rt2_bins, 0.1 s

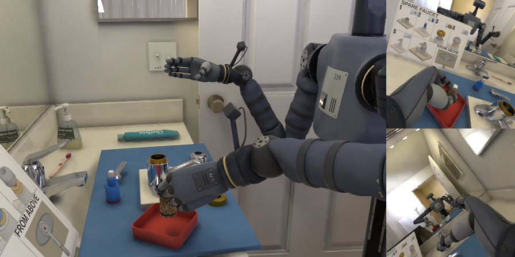R 494 -227 290, 62 78 -5, 75 -58 31, 96, tips 15 -12 123, 21 106 124, 4 106 125, -13 107 122, -28 104 102. L 526 222 116, 44 -68 -58, -84 -54 0, 7, tips 15 -32 124, 15 -63 125, 7 -45 62, -10 -43 56, -22 -42 51. Base. Camera 493 870 453, -2 -95 -31, -100 3 -1

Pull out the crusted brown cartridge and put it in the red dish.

0 128 128 128 128 128 128 0 128 128 128 128 128 128 128 128 128 128 128 128 128 128 128 129 127 121 128 128 128 255 128 128 128 128 128 128 128 128 128 128 128 128 128 128 128 128 128 128
